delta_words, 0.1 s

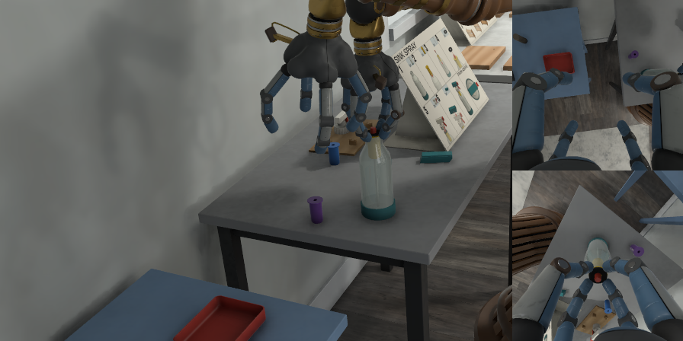R 187 598 1475, 0 100 0, -75 0 66, 33, tips 0 -24 179, 26 0 179, -1 28 179, -27 0 179. L 45 469 1226, -18 97 17, -10 -19 98, 128, tips 0 74 179, 74 0 179, 0 -74 179, -73 0 179. Base. Camera 809, -5 41 91, 99 13 0

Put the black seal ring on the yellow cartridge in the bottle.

R up 2 open 3t500498500i502500500m500502500r498500500 L right 16 up 1 away 16 tipaway 7 ccw 5 tipright 1 open 1t500499500i501500500m500499500r499500500 B500500500
